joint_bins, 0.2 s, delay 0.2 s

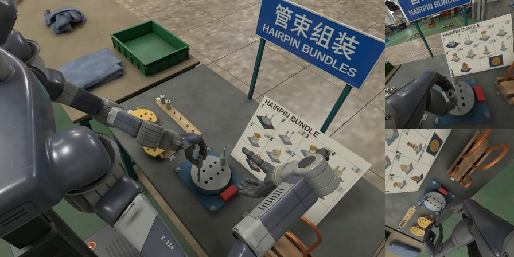R joints 72 73 -72 76 104 -103 99, 449 -314 307, -1 95 -31, -7 -31 -95, 96, tips 15 -12 123, 21 106 124, 4 106 125, -13 107 122, -28 104 102. L joints -14 37 -62 94 -6 -93 97, 411 -151 195, 11 -35 -93, -97 -25 -2, 15, tips 15 -32 124, 24 -62 125, 6 -63 126, -11 -43 56, -22 -42 51. Torso joints 736. Base. Camera 71 -527 942, 42 50 -76, 77 -63 1

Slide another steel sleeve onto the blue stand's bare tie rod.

128 128 128 128 128 128 128 255 128 128 128 128 128 128 128 128 128 128 128 128 128 128 128 131 118 122 117 119 143 133 1 128 128 128 128 128 128 128 128 128 128 128 128 128 128 128 128 128 128 128
